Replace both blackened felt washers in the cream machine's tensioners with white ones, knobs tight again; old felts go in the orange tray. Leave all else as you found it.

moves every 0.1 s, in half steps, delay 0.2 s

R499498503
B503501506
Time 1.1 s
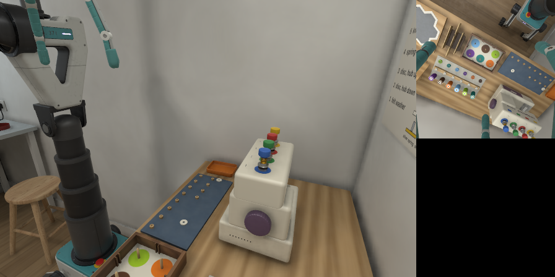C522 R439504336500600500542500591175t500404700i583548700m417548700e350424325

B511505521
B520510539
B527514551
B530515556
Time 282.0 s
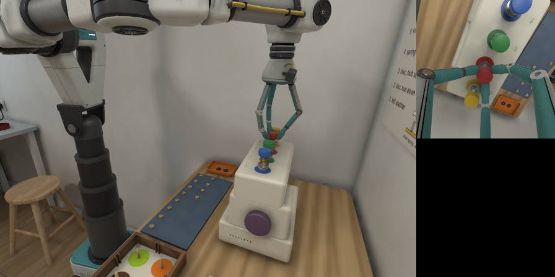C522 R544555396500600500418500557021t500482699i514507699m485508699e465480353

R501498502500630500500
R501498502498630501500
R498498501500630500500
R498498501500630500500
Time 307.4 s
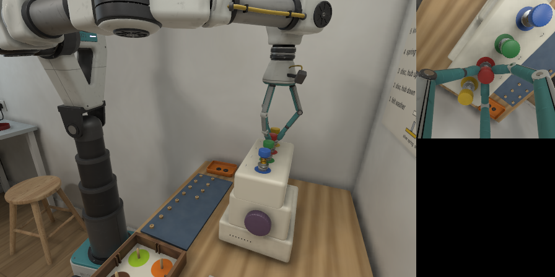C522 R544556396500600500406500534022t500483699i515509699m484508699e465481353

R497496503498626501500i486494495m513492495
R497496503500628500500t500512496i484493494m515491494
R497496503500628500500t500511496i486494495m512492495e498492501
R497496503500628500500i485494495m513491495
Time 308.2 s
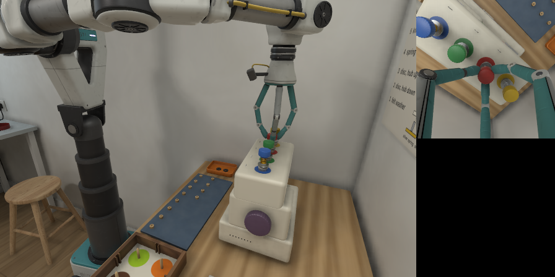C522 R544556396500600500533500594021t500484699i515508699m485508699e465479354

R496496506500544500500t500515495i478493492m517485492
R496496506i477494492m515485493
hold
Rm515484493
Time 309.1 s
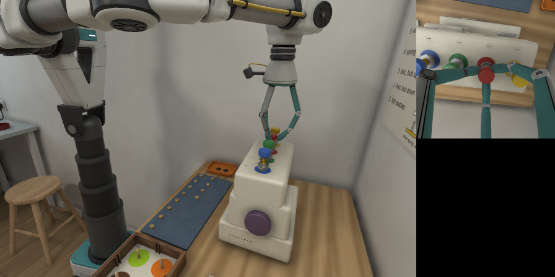C522 R544556396500600501573500569022t500483699i517507699m486509699e465478353

Rt500498500i502502500m498500500
Rt500497499m498501499
Rm498501499
Rt500499500
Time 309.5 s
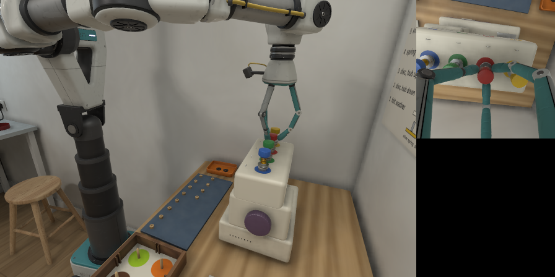C522 R544555396500600501573500569027t500480699i519508699m483511699e465478354

Rt500499501i501501500m498500501
Rt500499501i501502500
hold
Rt500499500m499500500
Ri500501500
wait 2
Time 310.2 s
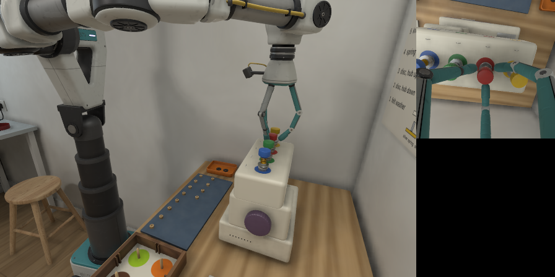C522 R544556396500600501572500569034t500476699i521512699m480512699e465478354

hold
hold
R499498503
hold
hold
R498498501
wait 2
R499478503
R497458503
R498432505
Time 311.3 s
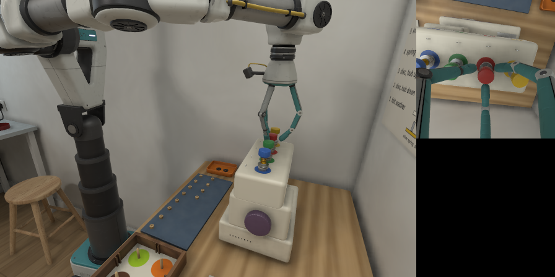C522 R544556396500600501572500569035t500476699i521512699m479512699e465478353

R495418504500498500500t500497500i503502500m497502500
R481414511498488501500t500491500i508504500m492505500
R462422518498478501500t500486500i512507500m488507500
R431440532500466500500t500486500i512507500m488507500
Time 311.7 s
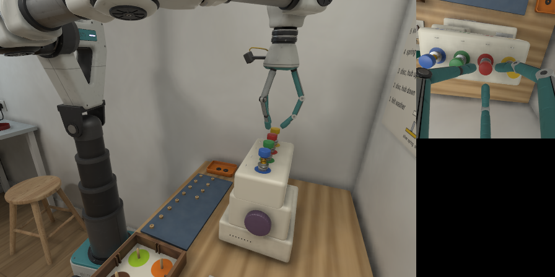C522 R544544396500600501572500569038t500474699i522513699m478513699e465474354

R406458541500456500500
R392472548500450500500
R391478551500446500500
R396482549501446502500
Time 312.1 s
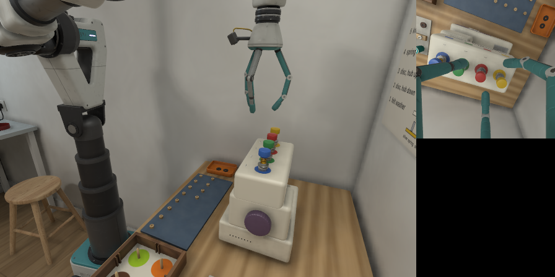C522 R531534401500600500555500583069t500459699i535520699m465520699e461467349

R407484543501448502500
R429488532501454502500
R453492522499462503500
R475494513499476503500
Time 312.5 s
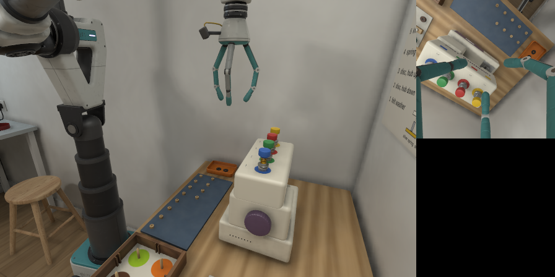C522 R514531409501600500525500597069t500459699i536520699m464520699e456465342

hold
hold
hold
hold
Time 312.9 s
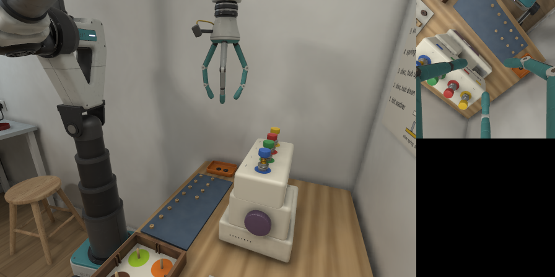C522 R509531411500600500512500599069t500459699i536520699m464520699e455465342

hold
hold
hold
hold
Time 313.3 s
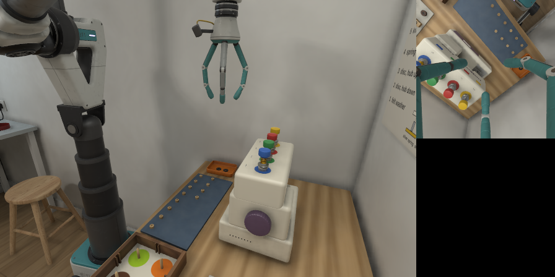C522 R509531411499600500512500599069t500459699i536520699m464520699e455465342

hold
hold
hold
hold
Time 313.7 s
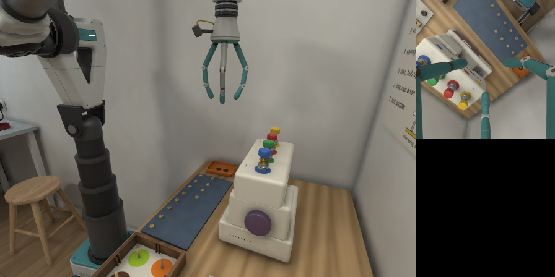C522 R509531411499600500512500599069t500459699i536520699m464520699e455465342

done
